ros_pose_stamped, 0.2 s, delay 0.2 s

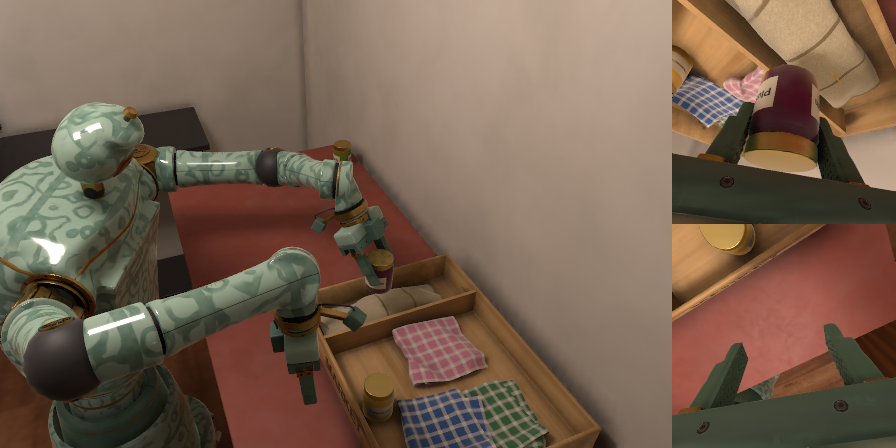R 549 -283 183, 7 -2 -100, 14 -99 3, 74. L 672 -1 159, 44 -27 -86, 51 86 0, 56. Base. Camera 622 -842 906, -4 80 -60, 100 4 -1
right_pose: {position: {x: 0.5485, y: -0.2826, z: 0.1834}, orientation: {x: 0.997, y: 0.069, z: 0.035, w: 0.010}}
right_gripper: {position: 0.0742}
left_pose: {position: {x: 0.6725, y: -0.0006, z: 0.1592}, orientation: {x: 0.253, y: 0.929, z: -0.073, w: 0.259}}
left_gripper: {position: 0.0555}
base: {forward: 0.0000, left: 0.0000, turn_left: 0.000}

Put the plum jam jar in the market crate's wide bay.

right_pose: {position: {x: 0.5482, y: -0.2824, z: 0.1837}, orientation: {x: 0.997, y: 0.069, z: 0.036, w: 0.010}}
left_pose: {position: {x: 0.6765, y: -0.0743, z: 0.1565}, orientation: {x: 0.312, y: 0.910, z: -0.090, w: 0.257}}
left_gripper: {position: 0.0476}
